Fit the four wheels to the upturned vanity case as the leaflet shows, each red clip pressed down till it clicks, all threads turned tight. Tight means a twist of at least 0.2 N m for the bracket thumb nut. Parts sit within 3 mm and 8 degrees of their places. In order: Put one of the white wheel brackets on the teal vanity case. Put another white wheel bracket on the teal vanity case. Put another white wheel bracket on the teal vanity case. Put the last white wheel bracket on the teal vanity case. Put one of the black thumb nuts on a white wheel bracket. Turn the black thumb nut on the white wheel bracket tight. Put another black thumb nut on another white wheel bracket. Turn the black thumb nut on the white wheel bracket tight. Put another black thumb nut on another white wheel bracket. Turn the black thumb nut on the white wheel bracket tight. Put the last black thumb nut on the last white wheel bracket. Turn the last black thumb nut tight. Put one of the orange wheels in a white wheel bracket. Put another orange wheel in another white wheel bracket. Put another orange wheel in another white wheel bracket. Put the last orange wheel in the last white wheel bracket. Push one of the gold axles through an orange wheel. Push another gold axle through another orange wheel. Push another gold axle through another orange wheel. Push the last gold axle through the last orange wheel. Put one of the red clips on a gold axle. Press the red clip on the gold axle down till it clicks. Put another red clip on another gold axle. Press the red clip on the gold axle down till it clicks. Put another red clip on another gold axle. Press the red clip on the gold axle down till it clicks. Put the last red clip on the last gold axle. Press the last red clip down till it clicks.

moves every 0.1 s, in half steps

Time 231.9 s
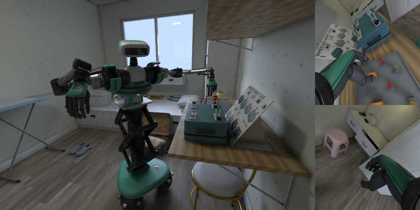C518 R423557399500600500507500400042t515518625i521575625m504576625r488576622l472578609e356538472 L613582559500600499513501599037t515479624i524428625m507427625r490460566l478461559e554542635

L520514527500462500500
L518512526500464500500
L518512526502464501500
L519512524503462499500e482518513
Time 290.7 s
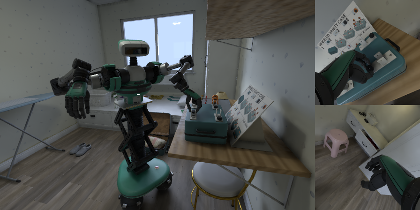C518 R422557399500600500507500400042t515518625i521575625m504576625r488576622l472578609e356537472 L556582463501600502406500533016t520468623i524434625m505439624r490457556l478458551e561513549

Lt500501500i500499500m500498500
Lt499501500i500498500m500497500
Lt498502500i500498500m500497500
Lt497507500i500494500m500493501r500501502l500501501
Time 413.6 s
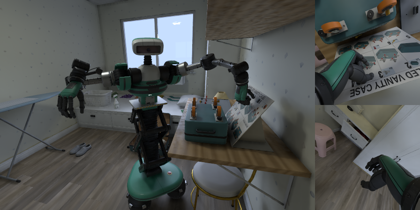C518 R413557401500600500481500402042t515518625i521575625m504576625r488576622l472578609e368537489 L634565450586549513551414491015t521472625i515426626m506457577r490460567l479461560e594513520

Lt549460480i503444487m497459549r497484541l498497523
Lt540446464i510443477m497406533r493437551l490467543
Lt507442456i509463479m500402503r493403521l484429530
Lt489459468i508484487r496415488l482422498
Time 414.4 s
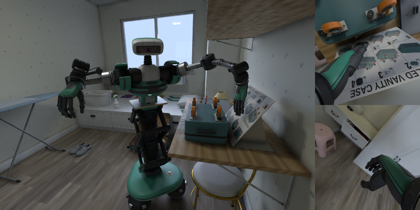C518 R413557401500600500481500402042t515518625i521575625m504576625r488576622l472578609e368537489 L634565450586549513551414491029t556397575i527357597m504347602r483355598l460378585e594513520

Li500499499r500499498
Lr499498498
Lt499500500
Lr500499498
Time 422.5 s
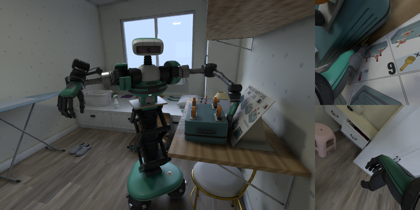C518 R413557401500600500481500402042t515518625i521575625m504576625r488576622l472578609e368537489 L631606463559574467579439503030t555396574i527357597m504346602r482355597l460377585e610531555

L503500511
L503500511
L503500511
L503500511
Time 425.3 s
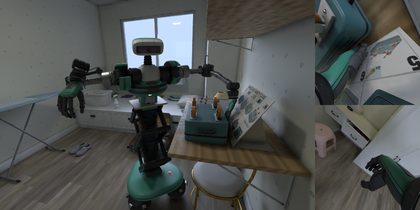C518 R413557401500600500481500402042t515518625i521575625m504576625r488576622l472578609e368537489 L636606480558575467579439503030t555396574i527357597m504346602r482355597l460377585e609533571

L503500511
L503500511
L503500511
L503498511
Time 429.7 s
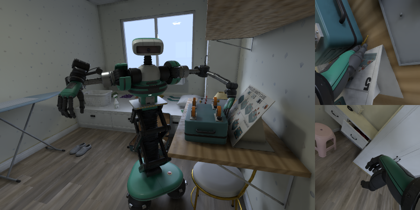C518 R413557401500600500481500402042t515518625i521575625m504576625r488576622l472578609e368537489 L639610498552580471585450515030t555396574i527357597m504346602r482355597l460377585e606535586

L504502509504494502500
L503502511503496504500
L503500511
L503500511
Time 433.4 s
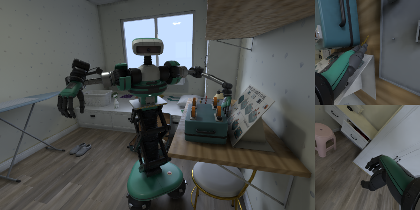C518 R413557401500600500481500402042t515518625i521575625m504576625r488576622l472578609e368537489 L640612514551584481580461546030t555396574i527357597m504346601r482355597l460377585e597539602

L500500512
L500500512
L500500512
L500498512
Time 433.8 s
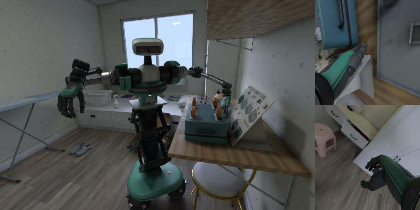C518 R413557401500600500481500402042t515518625i521575625m504576625r488576622l472578609e368537489 L640613516551584481580461546030t555396574i527357597m504346601r482355597l460377585e596539603

L500498512
L502500513
L502500513
L500500512
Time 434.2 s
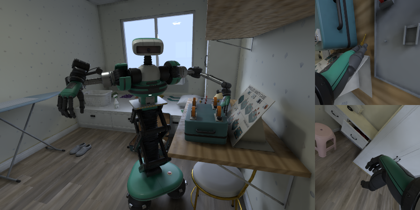C518 R413557401500600500481500402042t515518625i521575625m504576625r488576622l472578609e368537489 L640613519551584481580461546030t555396574i527357597m504346601r482355597l460377585e595539605

L501498510
L501498510
L500500512
L500500512
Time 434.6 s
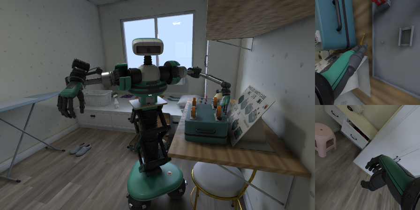C518 R413557401500600500481500402042t515518625i521575625m504576625r488576622l472578609e368537489 L640613521551584481580461546030t555396574i527357597m504346601r482355597l460377585e594539607

L500500512
L501500510
hold
hold
hold
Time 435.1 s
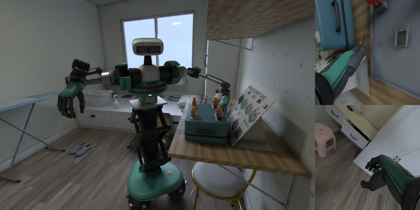C518 R413557401500600500481500402042t515518625i521575625m504576625r488576622l472578609e368537489 L640613523551584481580461546030t555396574i527357597m504346601r482355597l460377585e593539608

hold
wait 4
L504478502
L504454505
L497438505501498503500
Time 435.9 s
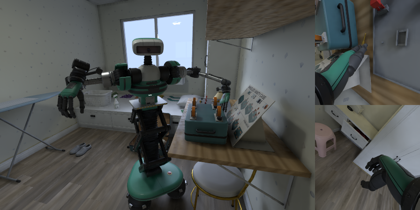C518 R413557401500600500481500402042t515518625i521575625m504576625r488576622l472578609e368537489 L641606523551584481580462546030t555396574i527357597m504346601r482355597l460377585e592539609

L489430503502496505500e491508509
L481426501501494507500
L476424503502492508500
L469424503502490508500
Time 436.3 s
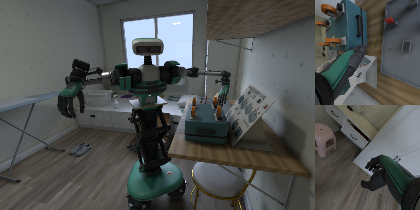C518 R413557401500600500481500402042t515518625i521575625m504576625r488576622l472578609e368537489 L636590524547587484580466549030t555396574i527357597m504346601r482355597l460377585e590540611

L464424503501490510500
L464424503501492510500
L466430504501492510500
L471444503501494507500e499506497
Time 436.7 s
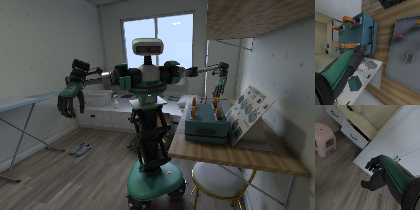C518 R413557401500600500481500402042t515518625i521575625m504576625r488576622l472578609e368537489 L628574525542590487579471554030t555396574i527357597m504346601r482355597l460377585e589539612

L478460502
L488478500501500503500
hold
hold
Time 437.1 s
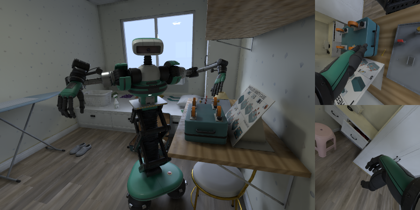C518 R413557401500600500481500402042t515518625i521575625m504576625r488576622l472578609e368537489 L626570525540591487579472554030t555396574i527357597m504346601r482355597l460377585e589540612

hold
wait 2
Lt511508504i498504505m500508508r500502502
Lt523533520i494516515m499546524r501525518l501508507
Lt514562538i490529522m500591509r504570520l506542519
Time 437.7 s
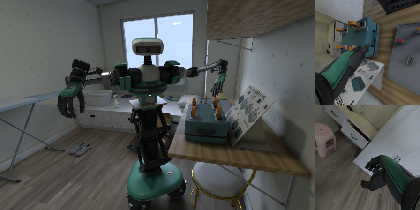C518 R413557401500600500481500402042t515518625i521575625m504576625r488576622l472578609e368537489 L626570525540591487579472554029t567407581i524362603m504362615r482362604l460379587e589540612

Lt479584544i491531520m502594469r507595485l515575501
Lt441585529i495522512m503558450r507573451l517570468
Lt450555511i498511505m502518464r504531452l505539459
Lt473528498l506509475
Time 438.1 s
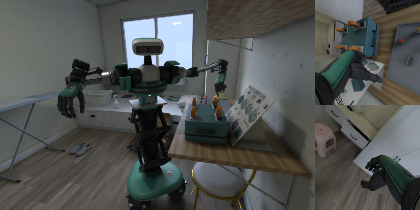C518 R413557401500600500481500402042t515518625i521575625m504576625r488576622l472578609e368537489 L626570525540591487579472554063t528503626i515393623m506456578r490460573l475462569e589540612

Lt489510497m500500496r500500493l504499491
L498502499t492496500i500503501l502499496
L495516497501496503500t494488501i500508502
L490534492502492508500t498484501i500511501
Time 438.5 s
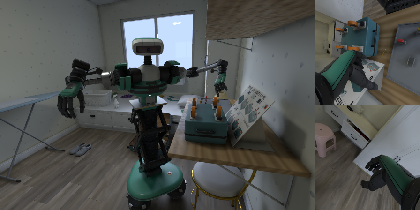C518 R413557401500600500481500402042t515518625i521575625m504576625r488576622l472578609e368537489 L625572524540591488579473555063t516505624i515398625m506456574r490460566l479461560e589540612

L485548490502486517500t500487500i500513500
L483556486501482523500t500488500i500511500
L483560486503480524500t500487500i500512500
L483560486503480524500t500485500i500513500
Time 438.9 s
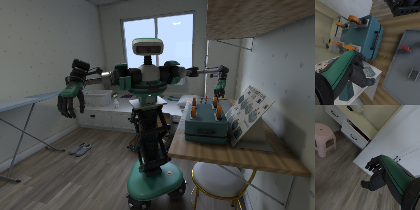C518 R413557401500600500481500402042t515518625i521575625m504576625r488576622l472578609e368537489 L621584522527596494575483564038t515488624i515414625m506456574r490460566l479461560e590539611

L482560488502480526500t500488500i500512500
L483560486502480526500t500491500i500512500e509504491
Re503506499 L483558486503480524500t500502500i500502500e508506489
L483554489501482523500t500496499i500506499m500500499r500500499l500500499
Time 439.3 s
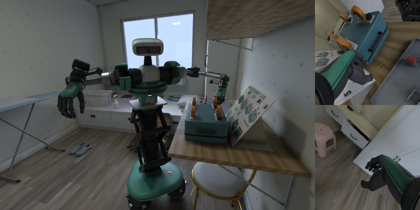C518 R413557401500600500481500402042t515518625i521575625m504576625r488576622l472578609e368538489 L617597519508600499566495575019t515476625i515428626m506456574r490460566l479461560e592539609

L487542491500488516500t500498500i500504500m500500501r499500500l500499500
L489536494500492509500t500496500m500500501r500500501l501500500
L493520496t500501500i500499500r500500501l500500501
L498506499500500500500t500494499i500506499m500500499r500500499l500500499
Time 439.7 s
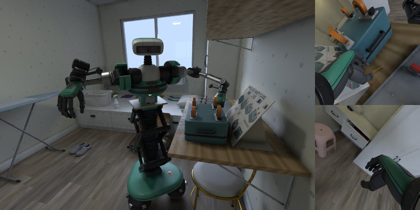C518 R413557401500600500481500402042t515518625i521575625m504576625r488576622l472578609e368538489 L614605518500600500561500579016t515474624i516431625m506456574r490460566l479461560e593539607

Lt500499500i500502500m500500499r500500499l500500499
L500498500t500497499i500504499
Lt499502500i499499500m500500501r500500501l500500501
hold
hold
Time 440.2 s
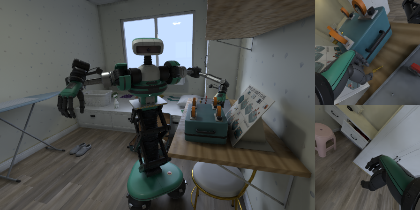C518 R413557401500600500481500402042t515518625i521575625m504576625r488576622l472578609e368537489 L614605518500600500561500579013t515473624i515433625m506457574r490460566l478461560e593539607

L499510497500498500500
L500524496498496499500t500500501
L498540495
L498548492
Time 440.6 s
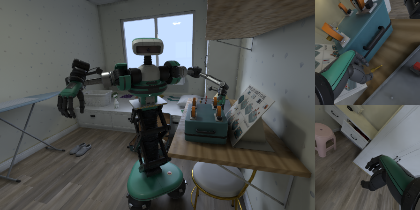C518 R413557401500600500481500402042t515518625i521575625m504576625r488576622l472578609e368537489 L614612517500600499560500580014t515473625i515433625m506457574r490460566l478461560e594539606

L498544492
L498532495
L499516497
hold
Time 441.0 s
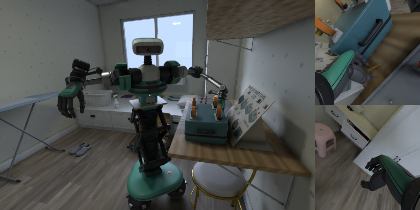C518 R413556401500600500481500402042t515518625i521575625m504576625r488576622l472578609e368537489 L614617516501600499560500580014t515473625i515433625m506457574r490460566l478461560e596538604

hold
Lt500496499i500502500
Lt500494500i500504501
hold
Lt500495500i500505500
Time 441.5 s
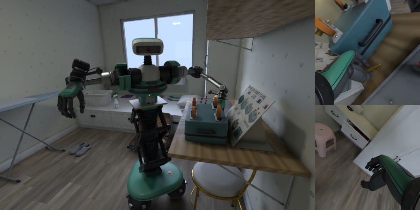C518 R413557401500600500481500402042t515518625i521575625m504576625r488576622l472578609e368537489 L614617516500600499560500580008t515469625i515435626m506457574r490460566l478461560e596538604

Lt500494500i501508500
Li501508499
Lt500495500i501510499
Lt500498500i501506499
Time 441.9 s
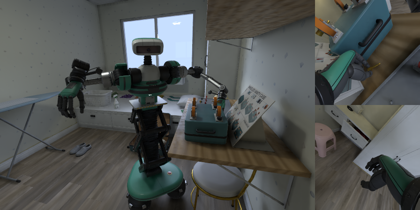C518 R413557401500600500481500402042t515518625i521575625m504576625r488576622l472578609e368537489 L614617516500600499560501580002t515465625i515439627m506457574r490460566l478461560e596539604

Lt501493497i502509497m500499500r500500499l501500499
Lt501488495i502514495m500500497r500500497l501500497
Lt502484494i503517494
Lm500500497r500500497l501500497
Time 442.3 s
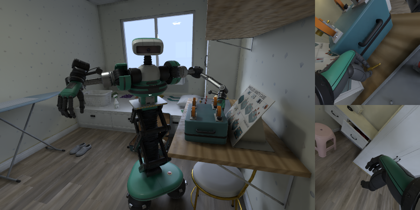C518 R413557401500600500481500402042t515518625i521575625m504576625r488576622l472578609e368537489 L614617516500600499560501580000t515464624i516441626m506457571r490460564l479461557e596539604

Lm500500497r500500497l501500497
Lm500500497r500500497
Lm500500497r500500497l500500498
Lm500500497r500499497l500500498
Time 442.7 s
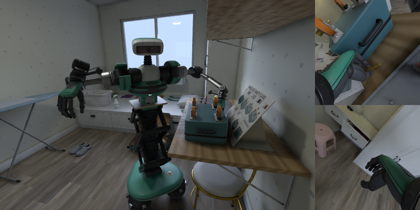C518 R413557401500600500481500402042t515518625i521575625m504576625r488576622l472578609e368537489 L614617516500600498560501580000t515464624i516441626m506456568r490460560l479461554e596539604

L499498502
L500492504m500500497r500499498l500499498
L501478507
L501468510
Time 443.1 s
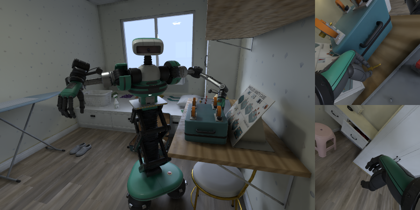C518 R413557401500600500481500402042t515518625i521575625m504576625r488576622l472578609e368538489 L614614517500600499560501580001t515464624i516441626m506456564r490459558l479460552e595539605

L503462511m500499498r500499499l500499499e487506516
L503460511e487508516
L502468508
L503480504r499499499l500499499
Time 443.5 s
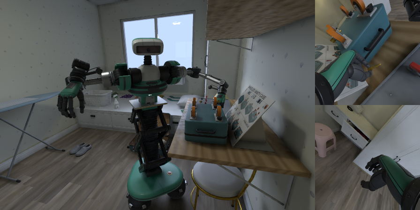C518 R413556401500600500481500402042t515518625i521575625m504576625r488576622l472578609e368537489 L614607519501600499560501580001t515464624i516441626m506455563r490458557l478459551e593539608

L502492501
hold
hold
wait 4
L499464502t503484495r500499500
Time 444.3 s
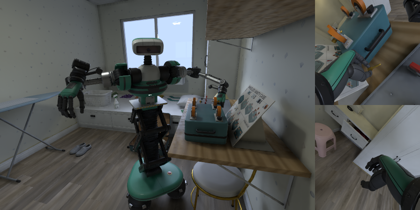C518 R413557401500600500481500402042t515518625i521575625m504576625r488576622l472578609e368537489 L615606519500600499560500580001t515464624i516441626m506455563r490458556l478458551e593539608

L500426500
L500404496500496500500
L498396487499492502500
L496396473498490504500e508504489
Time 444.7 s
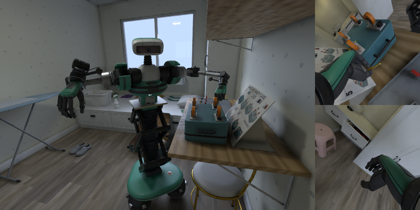C518 R413557401500600500481500402042t515518625i521575625m504576625r488576622l472578609e368537489 L614587517500600498557501582001t516464624i516441626m506455563r490457556l478458551e591538610

L496402457497486505500
L494416435495484504500
L492430418495484504500
L490448406494484506500
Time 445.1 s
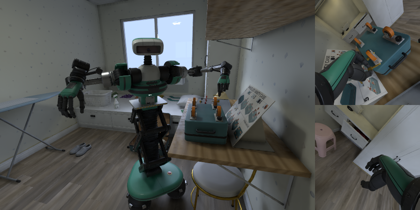C518 R413556401500600500481500402042t515518625i521575625m504576625r488576622l472578609e368537489 L613568504497600495548505588001t516464624i516441626m506455563r490457556l478458551e597537602

L488464398494484506500
L488480393494484506500
L487492390494484503500
L488504389494484503500
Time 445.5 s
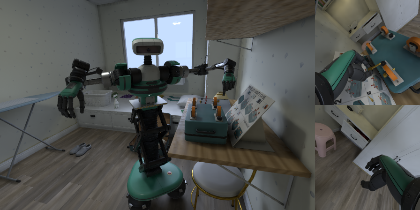C518 R413557401500600500481500402042t515518625i521575625m504576625r488576622l472578609e368537489 L610563481494599492537510592001t516464624i516441626m506455563r490457556l478458551e605532587

L487514390493484505500
L489524391493484505500
L489530394494484503500
L489538398495486504500e508494422
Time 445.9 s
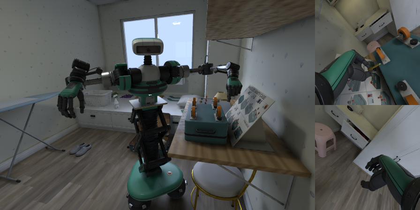C518 R413557401500600500481500402042t515518625i521575625m504576625r488576622l472578609e368537489 L608567457491599487525515596001t516464624i516441626m506455563r490457556l478458551e610530569

L489544407495486504500e504492427
Re496494503 L493544433
L497540460496496498500
L499524481
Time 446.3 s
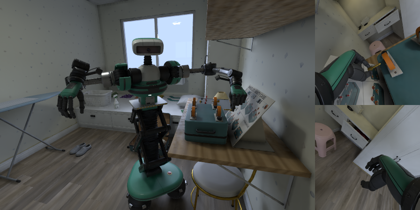C518 R413557401500600500481500402042t515518625i521575625m504576625r488576622l472578609e368537489 L606576442490598485519517597001t516464624i516441626m506455563r490457556l478458551e610529556

hold
hold
hold
hold
hold
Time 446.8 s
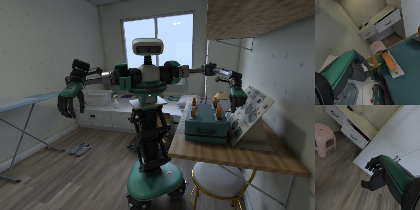C518 R413557401500600500481500402042t515518625i521575625m504576625r488576622l472578609e368537489 L606577441491598484519518597001t516464624i516441626m506455563r490457556l478458551e610529556

hold
L498500504
L494502503500504500500
L491504504500506500500
L491502504
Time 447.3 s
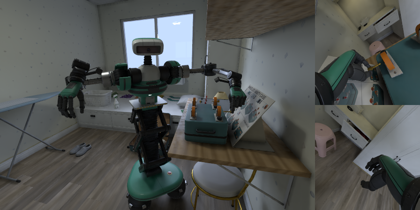C518 R413557401500600500481500402042t515518625i521575625m504576625r488576622l472578609e368537489 L605577441491598484521518596001t516464624i516441626m506455563r490457556l478458551e610530556

L489500503
L489500503
L494498503
L495496504
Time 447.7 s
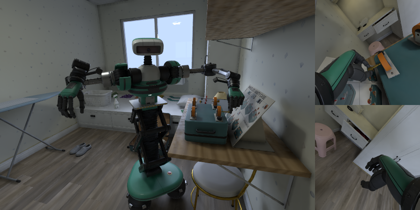C518 R413557401500600500481500402042t515518625i521575625m504576625r488576622l472578609e368537489 L603577442490598484521518596001t516464624i516441626m506455563r490457556l478458551e610530557

L495496504
L496498503t504485495i502515495
L497498501
L497498501
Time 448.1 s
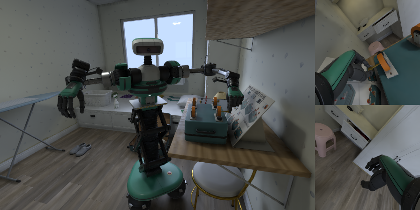C518 R413557401500600500481500402042t515518625i521575625m504576625r488576622l472578609e368537489 L602577443490598484521518596001t517464625i517441626m506455563r490457556l478458551e610530558

L497500501
hold
hold
hold
